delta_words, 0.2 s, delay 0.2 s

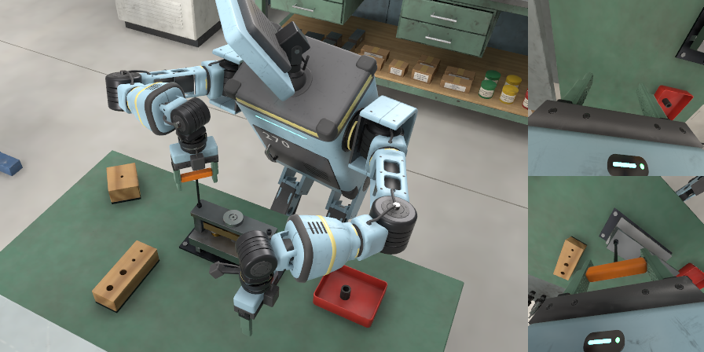R -172 972 1010, -1 100 0, 94 1 34, 83. L -14 1027 649, 0 100 0, 45 0 89, 78. Base. Camera 1212, 0 69 73, 100 0 0

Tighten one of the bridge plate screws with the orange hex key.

R up 3 tipaway 0 close 10 L left 1 B500500500
